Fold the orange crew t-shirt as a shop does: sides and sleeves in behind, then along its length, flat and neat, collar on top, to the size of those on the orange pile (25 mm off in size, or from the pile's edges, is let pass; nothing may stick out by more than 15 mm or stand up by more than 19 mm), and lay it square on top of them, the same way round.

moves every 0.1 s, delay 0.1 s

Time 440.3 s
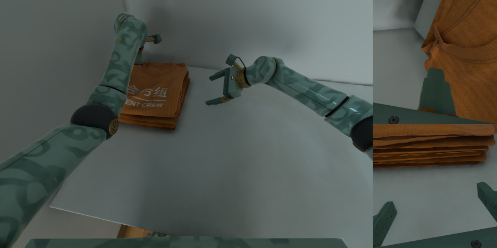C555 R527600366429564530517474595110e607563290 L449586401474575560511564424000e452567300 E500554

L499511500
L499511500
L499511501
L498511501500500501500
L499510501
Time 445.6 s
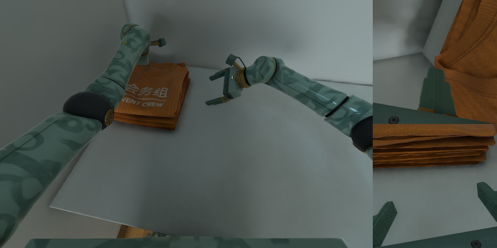C555 R527600366429564530517474595110e607563290 L457590413488568572502573432000e451562302 E500554

L503508502502502499500
L501509502
L500511501
L501510501
L501511501
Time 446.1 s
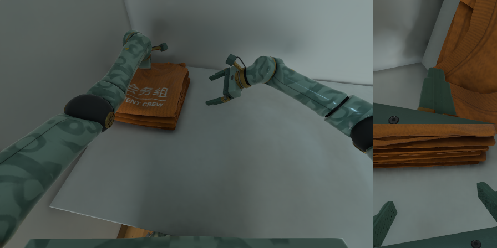C555 R527600366429564530517474595110e607563290 L458595414491566574501575433000e451562302 E500554

L500510501
L500510501
hold
L500502500
L499502499499500500500
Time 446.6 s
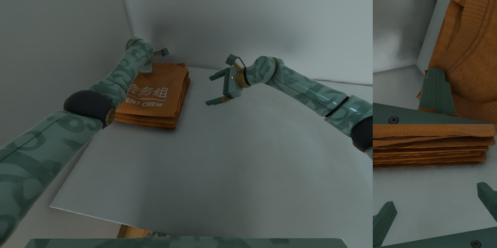C555 R527600367429564530517474595110e607563290 L459599415491566574501575434000e452559303 E500554

L500502499
hold
hold
L499492498
L499483496
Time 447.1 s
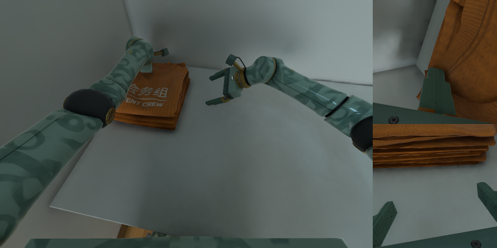C555 R527600367429564530517474595110e607563290 L459599415491566574501575433000e452560303 E500554

L498477495
L498476494499500501510
L497481489497500502507
L494486484494500504500
L491490480492500505503
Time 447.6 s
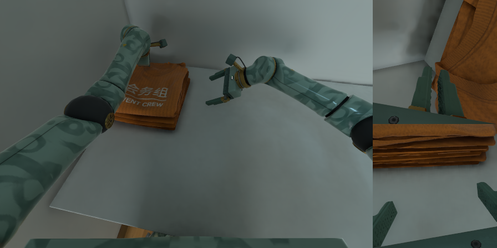C555 R527600367429564530517474595110e607563290 L458589411490569572499572431004e450564301 E500554

L491490480492500505507
L492491480492500505500
L492490480491500505504
L492489480491500505500
L491490479492500505504
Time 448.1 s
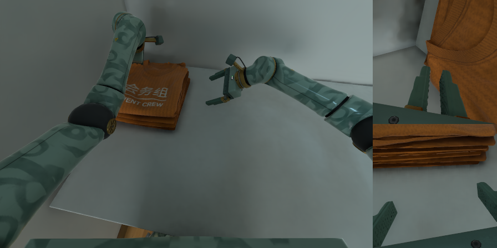C555 R527600366429564530517474595110e607563290 L453584401484577561493561421015e451567300 E500554

L491490479492500506500
L491490479491500506504
L492489480491500505500
L492490480492499505503
L492490480492499505500
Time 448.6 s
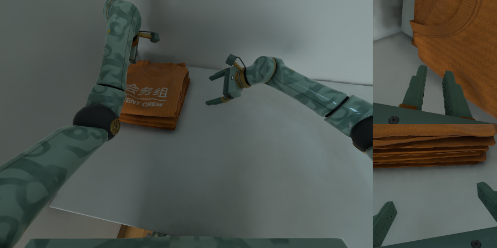C555 R527600366429564530517474595110e607563290 L449579391477583550488549413026e454567299 E500554

L491490479491500506504
L492489479491500506500
L492490480492500505500
L495493487495500503500
hold
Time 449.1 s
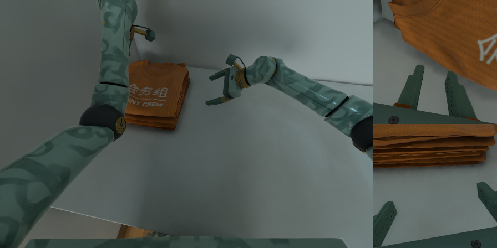C555 R527600367429564530517474595110e607563290 L445574381469587539484535408030e458567299 E500554

hold
hold
L497504494496499502505
L494509489493499503510
L492512487491499504500
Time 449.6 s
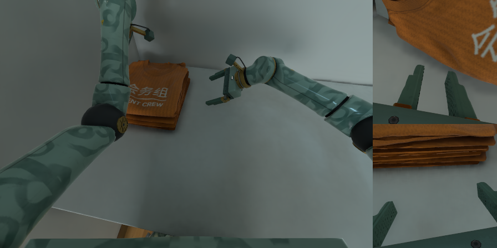C555 R527600367429564530517474595110e607563290 L444575379467588534484531406040e459567299 E500554

L491513486491499504505
L491513486491499504500
L492512486491500504505
L492511487490500505500
L492511487490499505505
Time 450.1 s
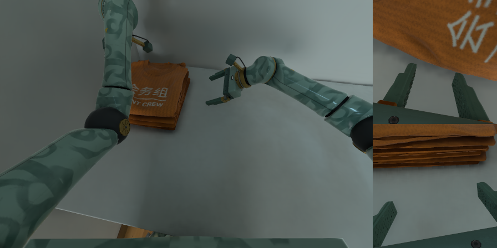C555 R527600366429564530517474595110e607563290 L440582372461590520483514402050e460568298 E500554

L491512486491499504500
L492511487492499504500
R500499499 L495510491
L498509496498500501500
L500510499
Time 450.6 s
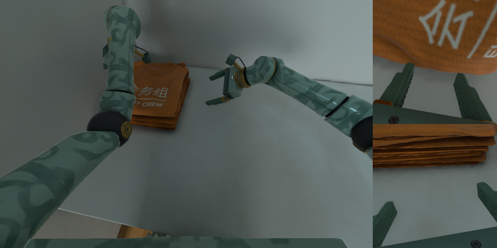C555 R527600366429564530517474595110e607563290 L436588367455589508484500401055e460571297 E500554

L500510500
L500509500
L500509499
L500509499
L500509499
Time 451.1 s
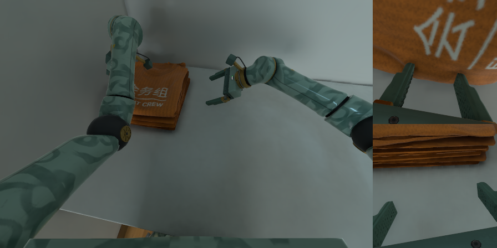C555 R527600366429564530517474595110e607563290 L436593367455589507484500401055e459573296 E500554

L500509500
L500509500
L500509499
L500509499
hold
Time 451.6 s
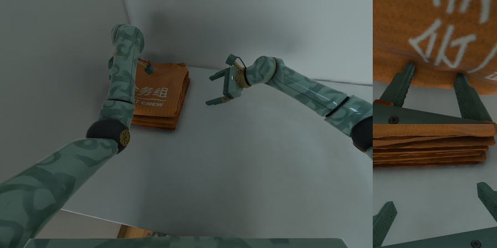C555 R527600366429564530517474595110e607563290 L436598367455589507484500401055e457575295 E500554

hold
L500501499
hold
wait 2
R493491498497500497493
R486483496495501493487
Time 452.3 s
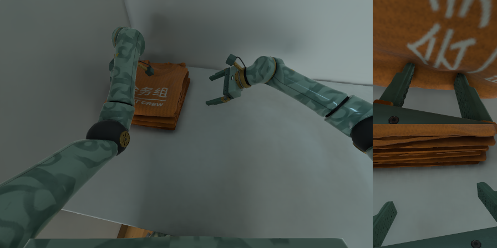C555 R526599366430566529516475595103e607562291 L436599367455589507484500401055e457576294 E500554

R482478495494502492500
R483479494494502492493
R483478494493501492500
R482479495493501492495
R477487495493501491500
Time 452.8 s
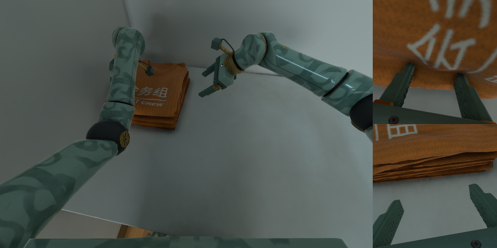C555 R517588364441578523516484597085e600550299 L436599367455589507484500401055e457576295 E500554

R472496495493501491495
R469500495493501491500
R469501495493501491495
R469501494493501490500
R470501494494501490495
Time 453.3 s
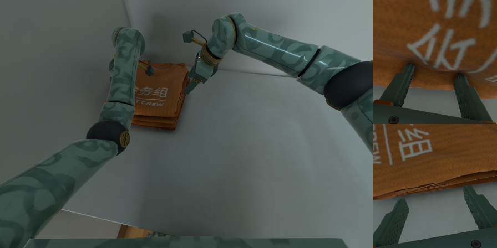C555 R502588361456589512516494599075e581543306 L436599367455589507484500401055e457576295 E500554

R469500495494501491500
R471501495494501492500
R482504496496500495500
R493507498
R500509500
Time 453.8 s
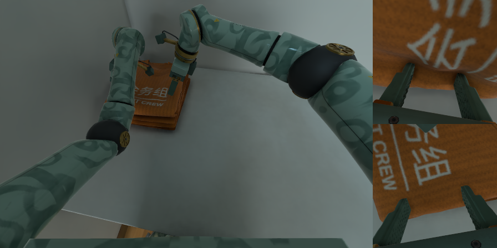C555 R491590359466594505516500599070e565539308 L436599367455589507484500401055e458576295 E500554

R500509500500500500500 L500501500
R500508500
R500508500
R501509500
R500509499
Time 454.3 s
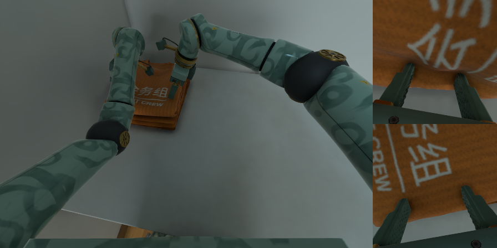C555 R491594359466594505516500599070e564542308 L436599367455589507484500401055e457575295 E500554

R500509499
R500509500
R500509500
R500508500
R500505499
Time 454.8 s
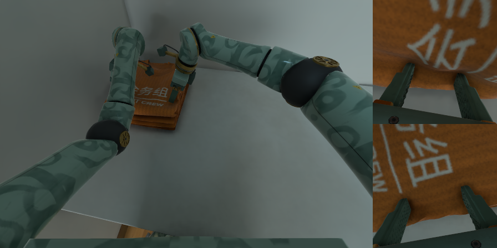C555 R491599359466594505516500599070e564544308 L436599367455589507484500401055e457575295 E500554

hold
hold
R500501500
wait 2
R501501499 L501501499
R502501499 L502501499
R503501499 L503501499
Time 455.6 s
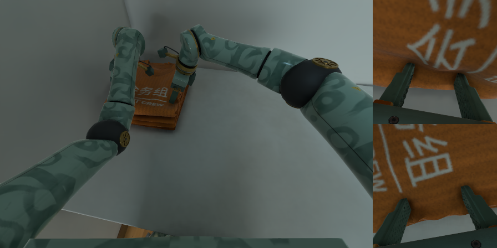C555 R491600359466594505516500599070e564545308 L437599367455589507484500401055e458576295 E500554

R504501499 L504501499
R504500499 L504501499
R504500499 L504501499
R504500499 L504501499
R504501499 L504500499
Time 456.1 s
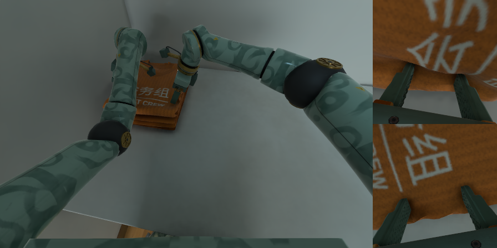C555 R493600358466594505516500599070e566545308 L438599367455589507484500401055e459576294 E500554

hold
hold
hold
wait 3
R501490500 L501491500
R501480500 L501482499500500499500
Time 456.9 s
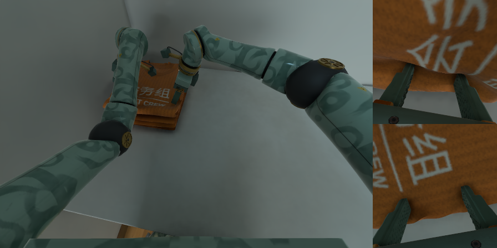C555 R494600358466594505516501599070e567544308 L439599366455589507484500401055e459575294 E500554

R501474500501500499500 L501476499
R499475499 L501476499500500499505
R498474501501501498500 L502475501501500499500
R497474503502501496500 L503474502502500499506
R496473504503500495500 L504474503503500498500
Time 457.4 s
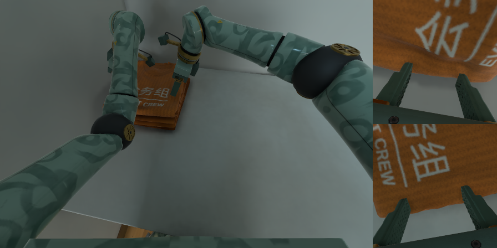C555 R493587359468595507517499599070e566536308 L439587367456590508483501401065e463569297 E500554

R495473504503500495500 L505473503503500498505
R496474504502500496500 L504473503503500498500
R496476504502500496500 L504475502503500498500e502487505
R498484502 L503484501
R499493500
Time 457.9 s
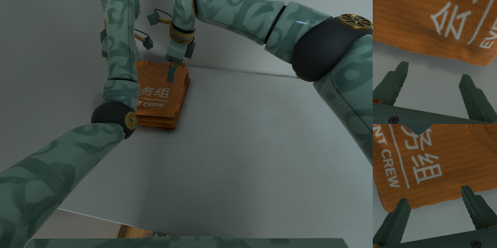C555 R491574361476596511517493598070e559527307 L442574368460591513483507402070e465562299 E500554

hold
R500500500
R500500501501500500491 L500500501501500500491
R501503508505500499500 L502503508505499498500
R503507516509500499484 L504507516509497496491
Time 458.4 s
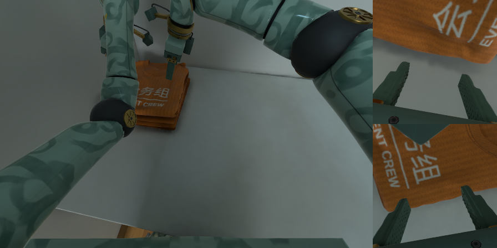C555 R491573362476596512517492598061e559527308 L442574369460591514484508402061e464563299 E500554

R503510520511499500500 L505509520511497496500
R504510520512499500492 L505509521511497496492
R504508520512499499500 L506509520511497495500
R503508520512500499491 L506509521512497495491
R503509520512500500500 L505509521512497495500
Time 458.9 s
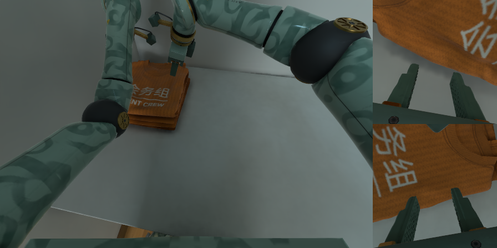C555 R493578372477592530515472595035e560531308 L445578379465589528491527404035e458564300 E500554

R504509520512499500491 L505509521512497495491
R504508520512499500500 L505509520511496496500
R504508520511499499491 L505508520511497496491
R504507520512500499500 L505508521512497495500
R503508520512500500492 L505508521512497495492
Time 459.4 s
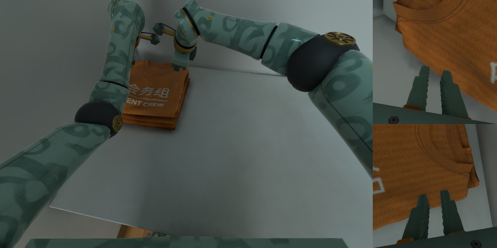C555 R495583383477584548514454588017e561536308 L447583390469585544499546411017e454565300 E500554

R503508519512499500500 L505508521512497495500
R504508519512499499492 L505507521512497496492
R504507520512499499500 L505508520512497495500
R503508518511500500500 L505508519511497496500
R502509512507500500500 L503509512507498497500
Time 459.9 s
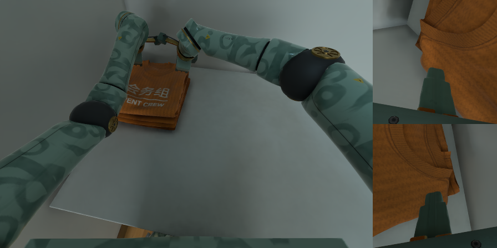C555 R497588394477573565512436576000e561542308 L449588401473577558509562422000e451565301 E500554

R501509505503500500500 L501509505
R500509501 L500509501
R500509500 L500509501501500500500
R500510500 L500510501
R500510500 L501510500
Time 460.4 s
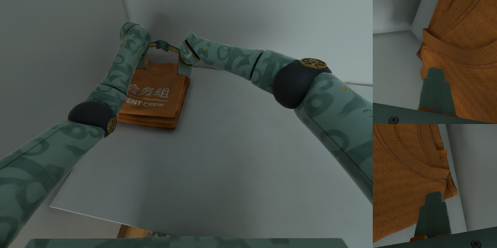C555 R497593396477570568512433573000e559546307 L450593404473574561511566425000e451566300 E500554

R500510501 L501510500
R500510501 L501510500
R500510500 L500509501
R501509500 L500508501
R500505500 L500505500
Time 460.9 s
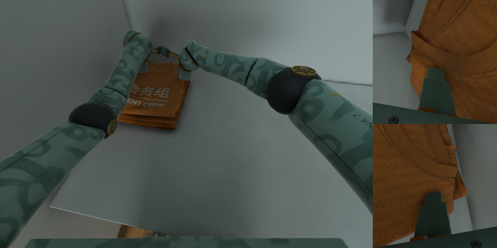C555 R497599397477570568512433573000e558549306 L450598405473574561511566425000e451566300 E500554

hold
hold
hold
hold
R501501501 L500501501
R501501503 L500500503
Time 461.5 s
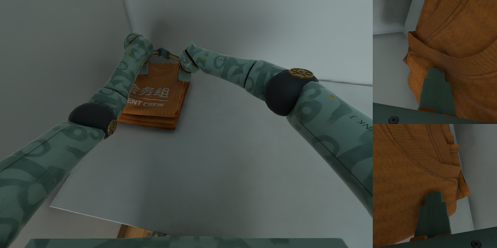C555 R497599397477570568512433573000e557549307 L450599405473574562511566426000e451566300 E500554

R501501504 L501500504
R501501504 L502500504
R502501504 L502500504
R502501504 L501500504
R502500504 L501500504
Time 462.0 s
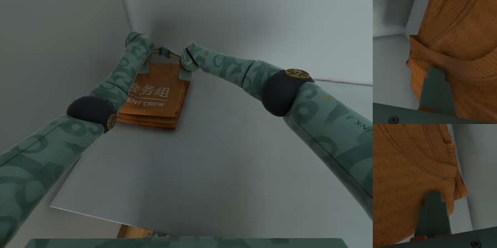C555 R498599399477570568512433573000e555549306 L451599407473574561511566425000e452562302 E500554

R501500504 L501500504
R502500504 L502500504
R502501504 L502500504
R502500505 L502500504
R501500504 L501500504
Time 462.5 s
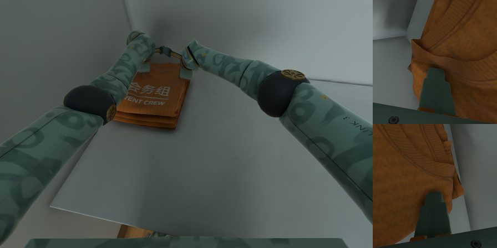C555 R498599401477570568513433573000e553550306 L452599409473574561511566425000e454555304 E500554

L501500502
hold
hold
hold
hold
R500491500 L500491500
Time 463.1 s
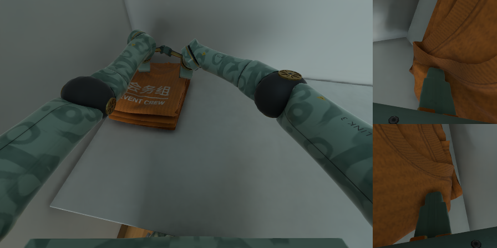C555 R498599402477570568512433573000e552550306 L452599410473574561511566425000e455552305 E500554

R500481500 L500482499
R500475499 L500476499
R499476497500500500510 L500477497499501501510
R500480491497500500500 L499480492497502502500
R500484486494500500520 L497485486494503503514
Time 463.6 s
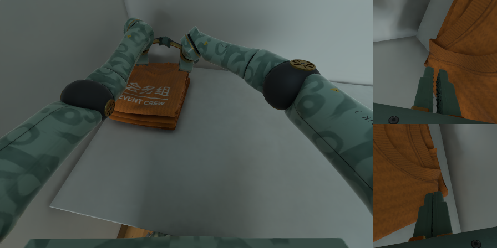C555 R498589400477571567513434574010e556544307 L452589408473575560509564424010e453555304 E500554

R500487482492501500500 L496487483493504504500
R500487481491501500510 L496487482492505505510
R501487481491501500500 L496486482492505505500
R501486482491501500510 L496486482492504504510
R500486482492501499500 L496486482492504504500
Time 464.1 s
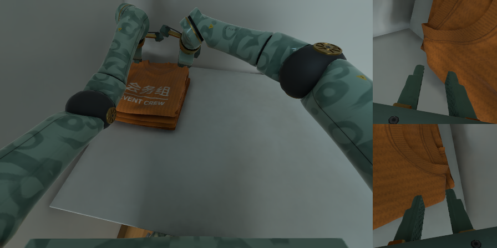C555 R499582391478580556514446583040e561537308 L450582399472581552498554416040e453560302 E500554

R500487481492501499510 L496487482492504504510
R501487481491501500500 L496487482492505505500
R501487481491501500510 L496487482492505505510
R500486481491501500500 L496486482492504505500
R500487482492501499500 L496487483493504504500
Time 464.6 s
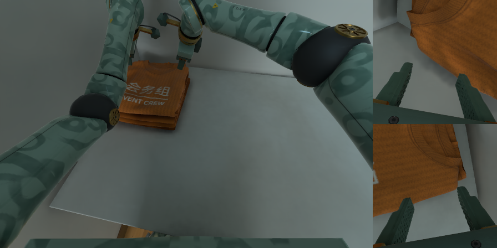C555 R499576382480588544515458590060e563530308 L447576390470585543487541410060e455561302 E500554

R500491489 L498491489
R500497495498500500500 L499496496498501501500
L500499499
hold
hold
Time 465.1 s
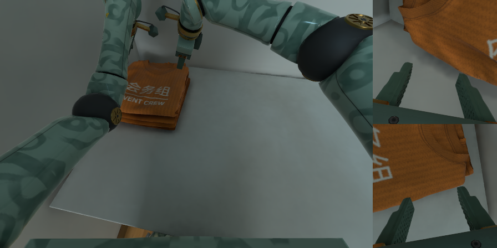C555 R499573379480589540515462591060e563528308 L447573388469586541484538409060e456561302 E500554

hold
R500499500
B500500495
B500500481
R501499499 B500500463
L502499500 B500500450
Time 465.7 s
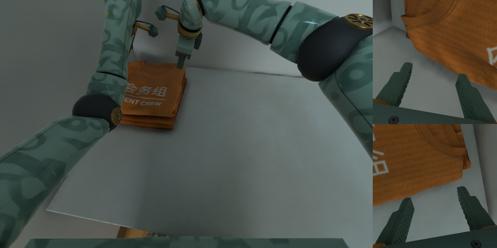C555 R499573379480590540515462591060e563528308 L447573388469586541484538409060e456561302 E500554

B500500447
B500500454
B500500471
hold
hold
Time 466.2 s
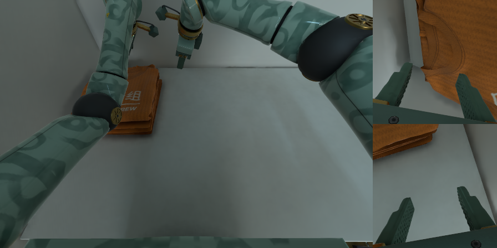C555 R499573379480589540515462591060e563528308 L447573388469586541484537409060e455561302 E500554

hold
hold
hold
hold
hold
R500506497500498504506 L504503504502500497492
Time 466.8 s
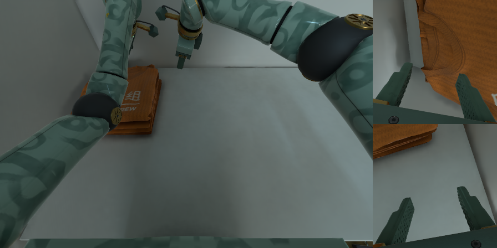C555 R499573379480589540515462591060e563528308 L447573388469586541484538409060e456561302 E500554

R499512496500495508512 L508506509504501495485
R500516496499494510500 L509508512505501494500
R499516495499493509507 L509508512505502494492
R498516494499493509500 L509508512505502493500
R498516494499494510506 L510507511505501493493
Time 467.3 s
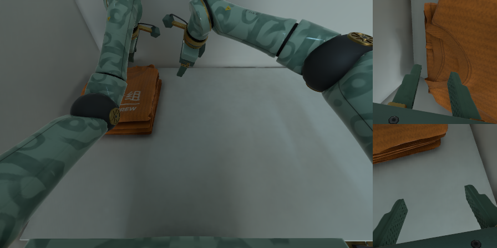C555 R498580377465586536511465593079e572538308 L451577393477585547486545412037e454561302 E500554

R500516495499494510500 L509507512506501494500
R499515495500494510506 L509507512506501494492
R499515495500494510500 L509508511505502494500
R499515494499493510506 L509507511505502493493
R499515494499493509500 L509507512505501493500
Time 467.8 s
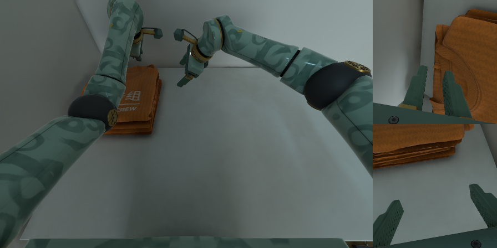C555 R498589375447579531507468594097e579549306 L456581400488583555490554417015e452562302 E500554

R499515495499494509507 L509507512505501494493
R500515495499494510500 L510507511506502494500
R500515494500494510506 L510507511506502494493
R499515494500494510500 L509507511505501493500
R499514495499494509500 L508506511505501494500
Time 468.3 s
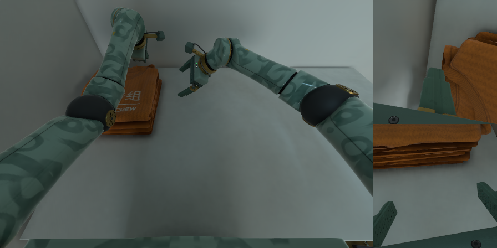C555 R498597372431569523501470595110e581559303 L460586406498578563495563422000e451562302 E500554

R500509497499496506500 L505504507503501496500
hold
hold
hold
hold
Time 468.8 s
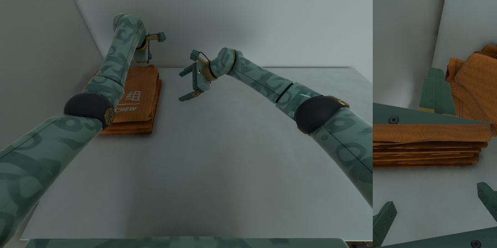C555 R498600372425564518499471596110e580562302 L462587409503576565497565424000e451561302 E500554

hold
L500503504502500500500
L501506509504500500500
L501508511505500500500
R500499499 L501508511505500499500
L501507511506500499500
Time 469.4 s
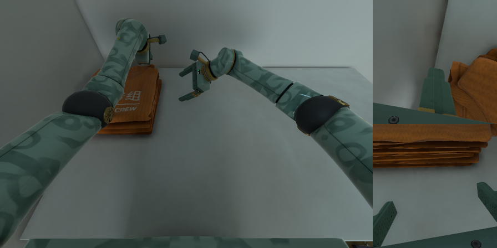C555 R498600371425564518499471596110e580562302 L462590412502572569497569428000e451559303 E500554

L501507510505500500500
L501510506504500500500
L501510502
L500512499
L499511499501500500500
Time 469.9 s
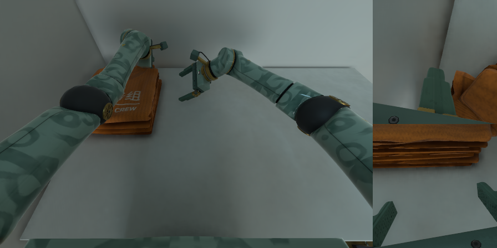C555 R498600371425564518499471596110e581562302 L463595416503568574498574432000e451557303 E500554

L500513499
L500511499501500500500
L500506498500500500500
L500502496499500500500
L500500496498500500500
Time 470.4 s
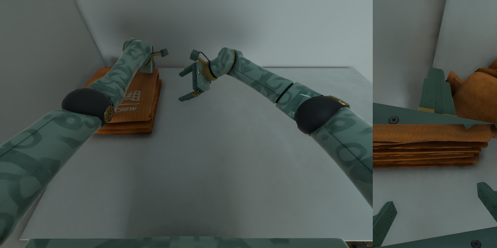C555 R498600371425564518499471596110e580562302 L462600416503567574498574433000e451559303 E500554

L500500496498500500500
L500498496498500500500
L500499495498500500500
L500499496
L500500496498500500500
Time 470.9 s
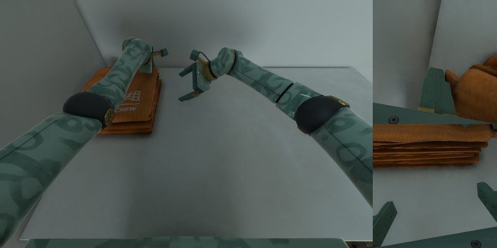C555 R498600371425564518499471596110e581562302 L463601414503570572498572430000e451561302 E500554

L500499496498500500500
L500499496498500500500
hold
L500499498
hold
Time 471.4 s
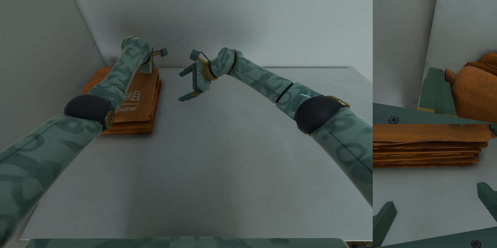C555 R498600371425564518499471596110e580562302 L463601412503572570498570428000e451562302 E500554

hold
hold
L500493500
L500486500499500500500
L500482500
